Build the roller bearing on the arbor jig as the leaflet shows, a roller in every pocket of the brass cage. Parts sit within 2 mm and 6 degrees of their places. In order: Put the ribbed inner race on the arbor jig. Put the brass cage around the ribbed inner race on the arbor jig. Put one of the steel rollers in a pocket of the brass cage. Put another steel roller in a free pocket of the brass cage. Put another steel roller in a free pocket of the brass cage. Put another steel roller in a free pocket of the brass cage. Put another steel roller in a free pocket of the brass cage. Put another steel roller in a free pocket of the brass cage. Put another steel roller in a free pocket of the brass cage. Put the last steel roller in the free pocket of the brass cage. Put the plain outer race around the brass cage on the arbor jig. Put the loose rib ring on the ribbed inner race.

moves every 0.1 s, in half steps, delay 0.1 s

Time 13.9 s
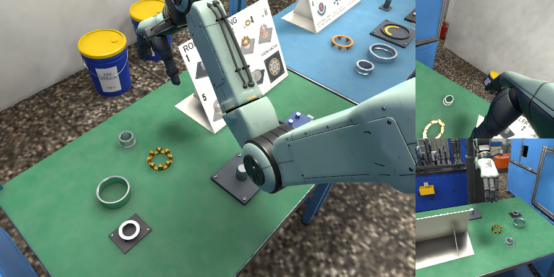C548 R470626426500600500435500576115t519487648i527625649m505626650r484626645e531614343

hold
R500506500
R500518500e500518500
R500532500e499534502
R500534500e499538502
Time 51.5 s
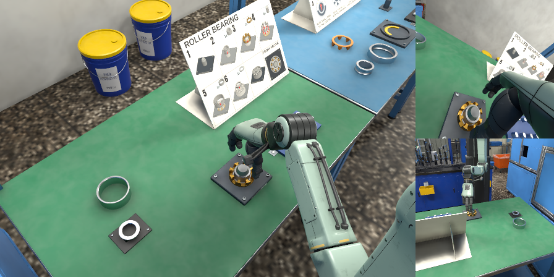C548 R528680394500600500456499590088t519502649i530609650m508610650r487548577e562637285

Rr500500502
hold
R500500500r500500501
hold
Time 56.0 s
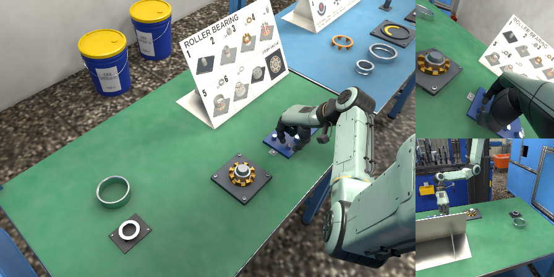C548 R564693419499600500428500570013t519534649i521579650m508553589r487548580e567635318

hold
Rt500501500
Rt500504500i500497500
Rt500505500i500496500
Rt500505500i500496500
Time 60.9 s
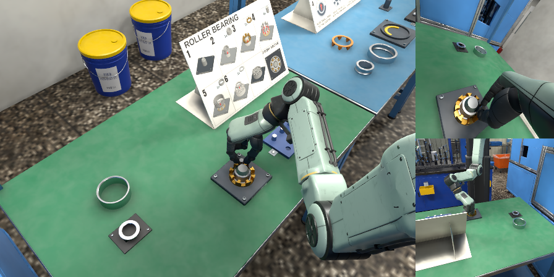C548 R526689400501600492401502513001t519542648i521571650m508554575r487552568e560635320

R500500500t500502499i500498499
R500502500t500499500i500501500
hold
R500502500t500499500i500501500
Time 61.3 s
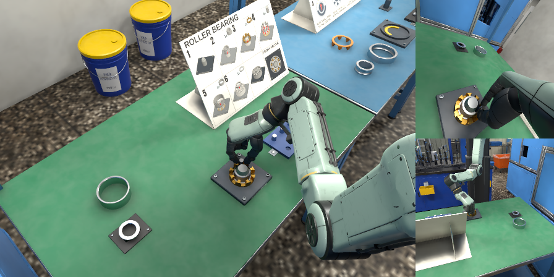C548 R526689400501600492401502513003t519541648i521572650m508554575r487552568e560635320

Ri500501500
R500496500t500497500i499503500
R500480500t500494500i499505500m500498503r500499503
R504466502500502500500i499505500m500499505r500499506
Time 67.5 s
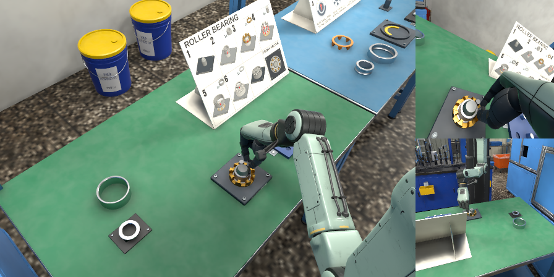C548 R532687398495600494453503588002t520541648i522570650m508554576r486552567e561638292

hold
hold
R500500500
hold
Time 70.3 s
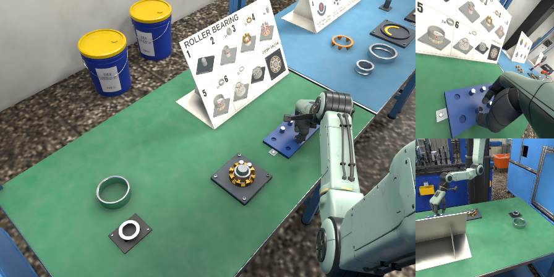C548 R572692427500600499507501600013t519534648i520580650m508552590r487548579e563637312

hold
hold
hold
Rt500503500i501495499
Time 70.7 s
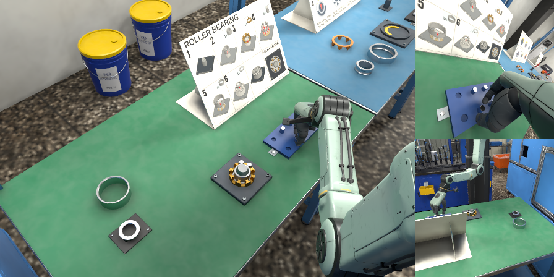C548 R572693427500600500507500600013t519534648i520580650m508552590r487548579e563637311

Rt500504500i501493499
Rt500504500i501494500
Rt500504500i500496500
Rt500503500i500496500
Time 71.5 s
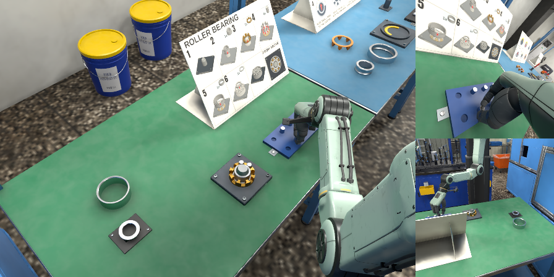C548 R572693427500600500507500600003t519540649i521571651m508553590r487548579e563637311

Rt501508497i502491496m500499496r500500496
R500490500t501510497
R500470500i501491497m500500496r500500496
R494452495500504500500m500500496r500500497
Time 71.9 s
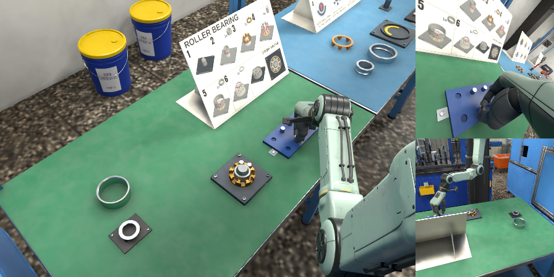C548 R572692427500600500507500600001t519541648i522570649m508552586r487548576e563637311

R481438484500508500500m500500496r500500497
R462446465500510500500m500500496r500501497
R439468444500510500500
R425490432499512502500m500500496r500501497
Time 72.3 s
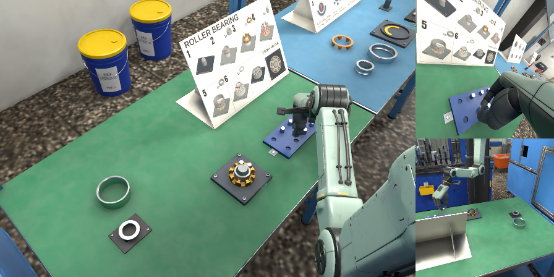C548 R566680422500600501513499599001t519541648i522570650m508552581r487549572e561637307

R422498428499512502500
R422502428497512501500t502509498m500500497r500501497
R421504430497512501500
R427504433497512501500m500501498r500501498
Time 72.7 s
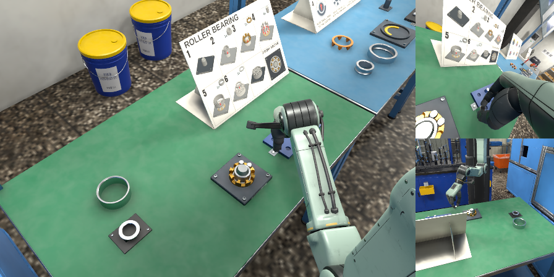C548 R549680406500600500522500597001t519541648i522570650m508552577r487550569e561638293

R436504440499510502500
R448508453499506502500
R463514467
R478512482497502501500
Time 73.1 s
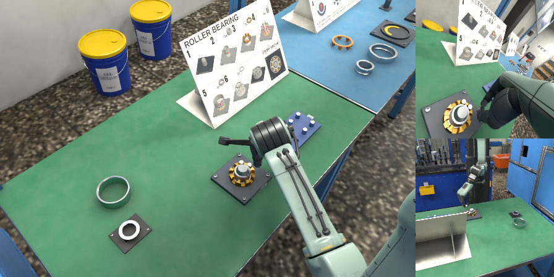C548 R536681394500600501529499596002t519541648i522570650m508553576r487551567e564637285

R490506493
R498502499
hold
hold
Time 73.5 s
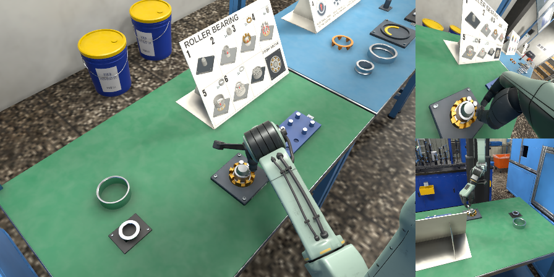C548 R534682392500600500530500596002t519541648i522570650m508553576r487551567e565637285

hold
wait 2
R506506501500500509500
R512512502501500516500
R509514500501500512500
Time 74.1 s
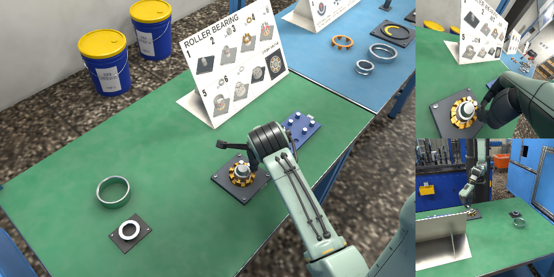C548 R535683392495600499529502596002t519541648i522570650m508553576r487551567e565637284

R503514499
R496512500
R493510501
R496508500
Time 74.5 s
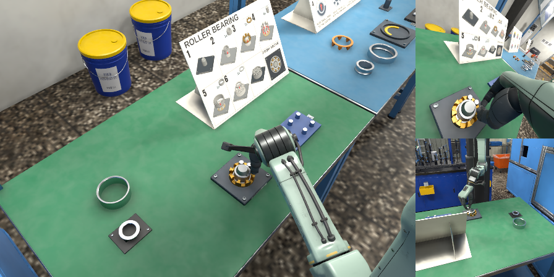C548 R534686393492600500529503596002t519541648i521570650m508553576r487551567e565637283

R498510499
R501512498
R501510498
R500508500
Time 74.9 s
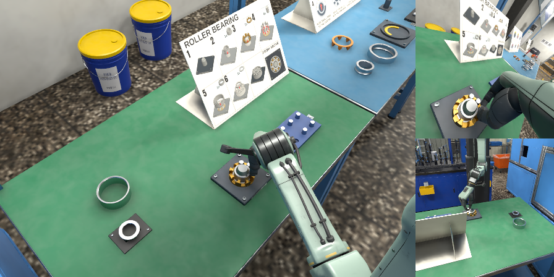C548 R535688392492600500529503596002t519541648i521570650m508553576r487551567e565637282

hold
hold
hold
R500500500t501505499i500496499
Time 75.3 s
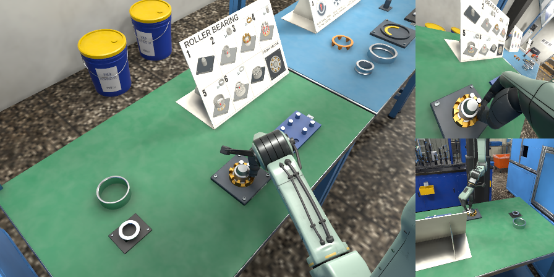C548 R534689392492600500529503596002t519541648i521570650m508553576r487551567e565637282

Rt499500500i500499500
R500502500t500499500i500501500
R500502500
Rt501499500i500501500
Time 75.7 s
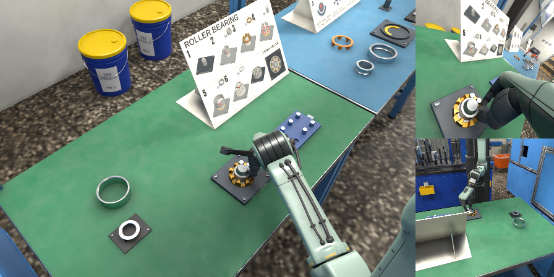C548 R534689392492600500529503596004t519539649i521571650m508553576r487551567e565637282

R500496500i500501500
R500478500t500495500i499506500m500500501r500500501
R503462506t500495500i499507500m500497504r500498506
R518460530501510498500m500499508r500497507
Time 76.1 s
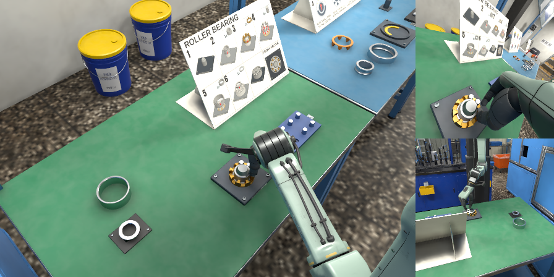C548 R534686393492600500529502596008t519536649i521574650m508553576r487551568e565637282

R534470556499522497500m500499506r500498508
R545486578497528496500m500500504r500500506
R554496591498530495500m500500503r500500505
R558502593498530495500
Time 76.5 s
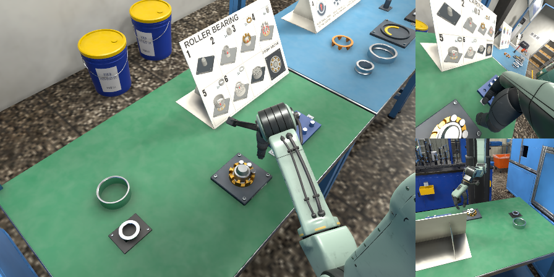C548 R543681406494600500545503589012t519534649i520579650m508551583r487548577e561638293

R558502593499530493500m500500503
R555500589501530494500m500500503
R551502585501528494500
R542518571500524496500m499501502
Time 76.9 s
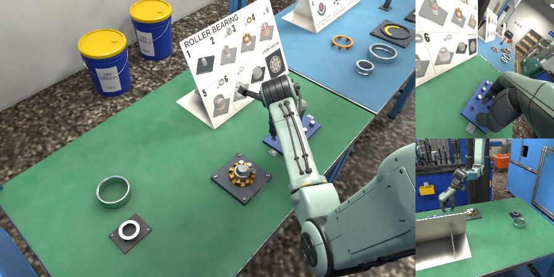C548 R556681426497600500564502577012t519534649i520579650m508551587r487548579e557636314

R531532552500520496500m499501502
R518542530500514496500
R508544511
R502538501503502499500
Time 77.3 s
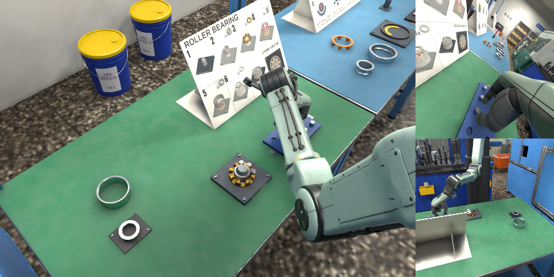C548 R562689436500600499574501568012t519534649i521579650m508552589r487548579e556632328

R498526499
R498514499
hold
hold
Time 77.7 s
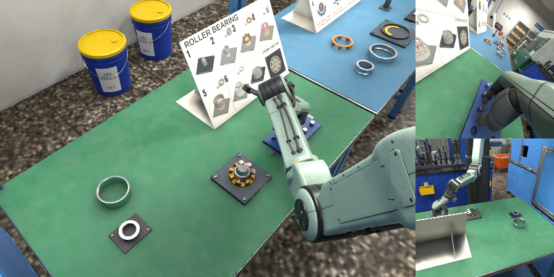C548 R562693436500600500574500567012t519534649i521579650m508552589r487548579e555632328

hold
Rt500503500i500497500
Rt500505500i500496500
Ri500495500
Rt500504500i500495500
Rt500504500i501495500
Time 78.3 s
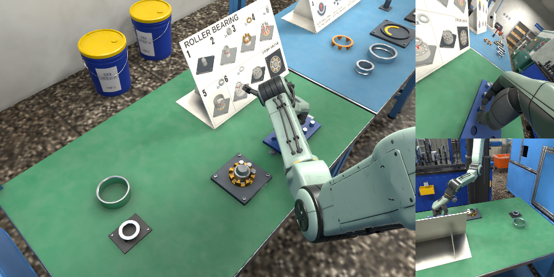C548 R562693436500600500574500567007t519538649i521575650m508552589r487548579e555633328

Rt500504500i501495500
Rt500504500i500497500
Rt500502499i500497499
Rt501506498i501493498m500500498r500501498
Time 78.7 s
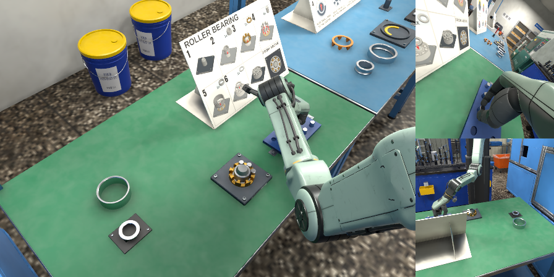C548 R562693436500600500574500567002t520541649i521572651m508552589r487548579e555633328

Rt501509497i502490497m500500496r500500496
R500490500
R500472500t501510497i502490497m500500496r500500497
R497454494500502500500i501490497m500500496r500500497
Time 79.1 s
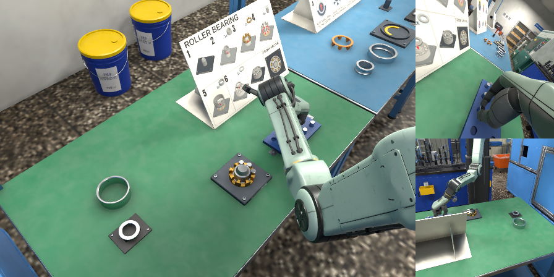C548 R562693436500600500574500567001t520541648i522570650m508552586r487548576e555633327

R489442483500506500500r500500497
R476448463498508499500m501500496r500501497
R462466438498510499500m501500496r500501497
R454486420500512500500
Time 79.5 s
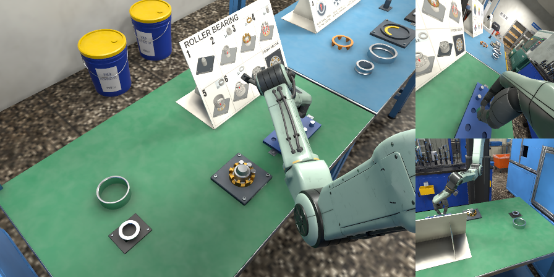C548 R559681432500600500576500565001t519541648i521570650m508552582r487548572e555633325

R448498414498512499500m500500497r500501497
R448502414497512501500
R448502414497512501500m500501498r500501498
R449504415497514501500
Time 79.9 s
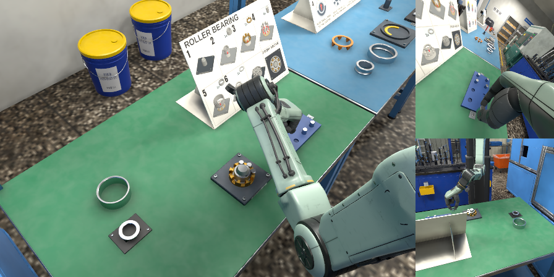C548 R547679412500600501583499556001t519541648i521570650m509553578r487550569e554637310

R449504415497512501500m500501498r500502499
R453504422497510501500
R458504429497510501500
R468508445497508501500
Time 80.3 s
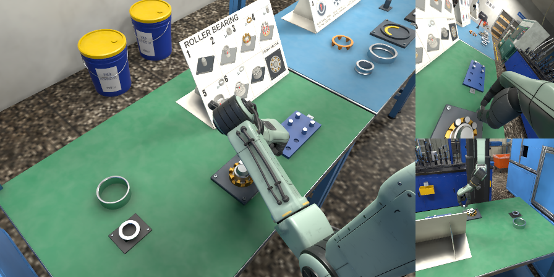C548 R537680396500600501587499550001t519541648i521570650m509554576r487552568e556638303

R476514463
R487512477
R496506491
hold
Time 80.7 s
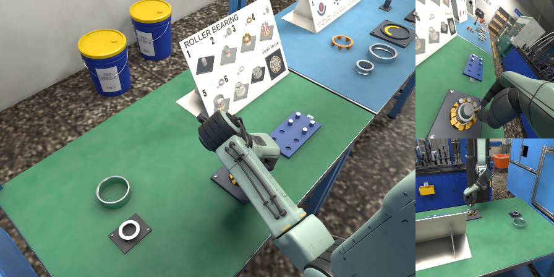C548 R532682387500600500588500547001t519541648i521570650m509554575r487552567e557638300

R500500500
hold
hold
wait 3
R505506496506500505500
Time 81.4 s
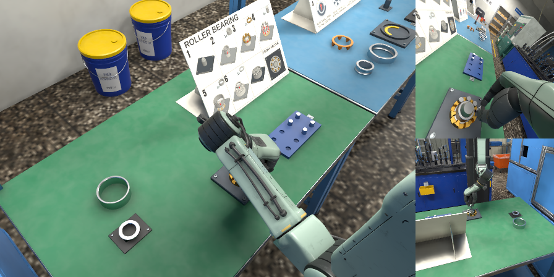C548 R532682387500600500588500547001t519541648i521570650m509554575r487552567e557638300

R508512493511500513500
R505514494509500509500
R501514498
R496514503
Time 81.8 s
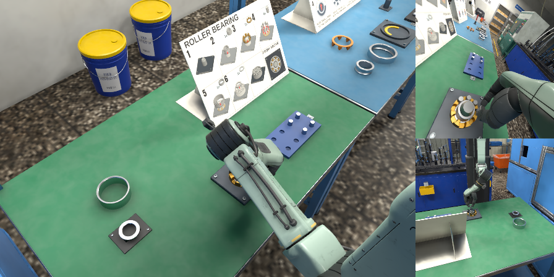C548 R533685386494600506588503547001t519541648i521570650m509554575r487552567e560638295

R495510504t503510498
R498508504
R500508500
R500510500
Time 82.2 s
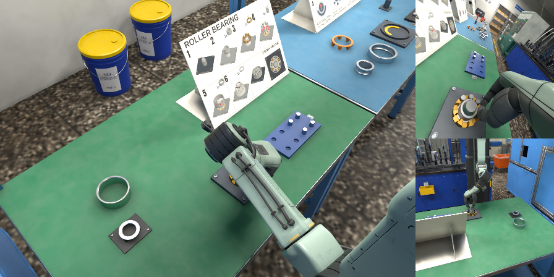C548 R532687386495600505588502547001t520542649i521570650m509554575r487552567e560638296

R500512500
hold
hold
hold
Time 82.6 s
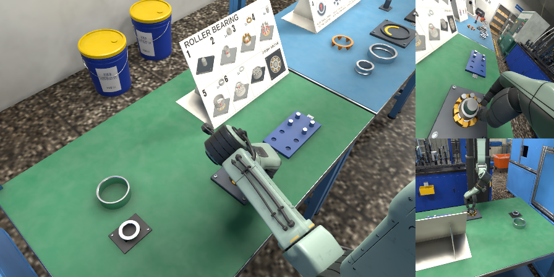C548 R532689386495600505588502547001t520542649i521570650m509554575r487552567e560638295

R500500500t501507498i501492498
R500502500t500502499i500497499
Rt500499500i500501500
R500502500
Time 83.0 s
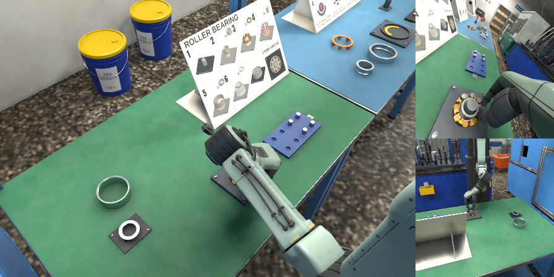C548 R532689386494600506588502547003t519541649i521571650m509554575r487552567e560638295

Rt501500500i500501500
R500496500t501499500i500501500
R500480500t501497500i500503500
R504464505t500493500i499507500m500499503r500498503
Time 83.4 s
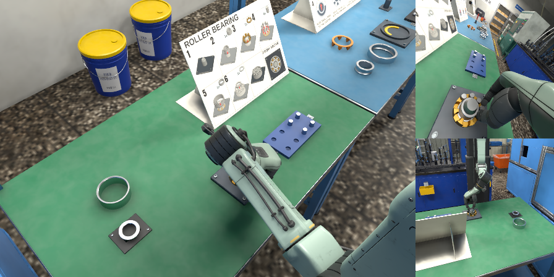C548 R532688386494600506588502547005t520539649i521573651m509554575r487552567e560638295

R518462521m500499505r500497507
R538468540498498499500t499496500i499504500m500497507r500497508
R556482558497496496500m499499508r500498507
R565494570m499501505r500499505
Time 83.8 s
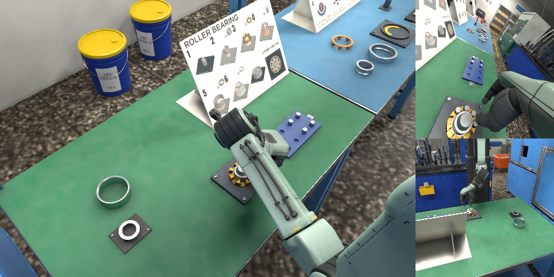C548 R540681394495600504588502548013t519533649i520579651m508551583r487548576e558638299

R570500574499498497500m500500504r500500504
R571502575499496497500t500501500m500500503
R571502573500496496500m500500503
R571502573500496496500
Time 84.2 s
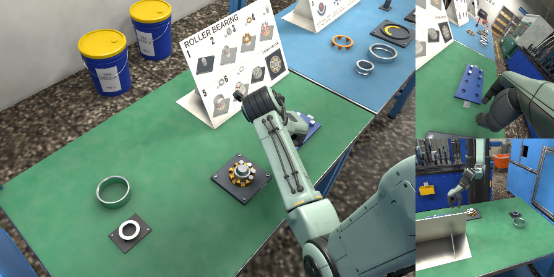C548 R554681409496600502587502550013t519533649i520579651m508551587r487548580e557637306

R570500574500496496500m500501502
R570500574500496496500
R565502570500496496500
R560506563500498496500
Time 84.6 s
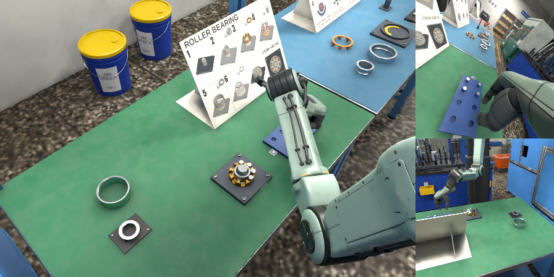C548 R570681425498600501585501553013t519534649i520579651m508552589r487549580e557635319

R549520550499498497500
R533536535501498498500
R518544518
R505542507
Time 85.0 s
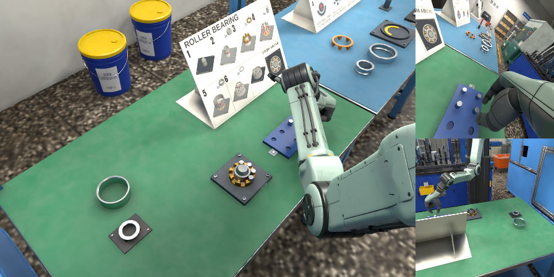C548 R580688435499600499584501554013t519534649i520579651m508552589r487549580e559632329

R500534500
R498522499
R498512499
hold
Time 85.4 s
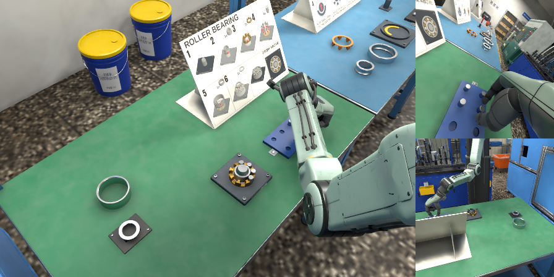C548 R580693435500600500584500554013t519534649i520579651m508552589r487549580e559632329

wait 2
Rt500504500i501494500
Rt500506500i501493500
Ri501493500
Rt500505500i501493500
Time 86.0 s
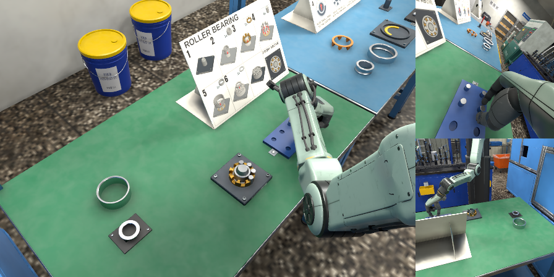C548 R580693435500600500584500554008t520537649i521575651m508552589r487549580e559632329

Rt500505500i501493500
Rt500502500i500498500
R500490500t500504498i500495498
R500474500t500508497i501491496m500500497r500500497
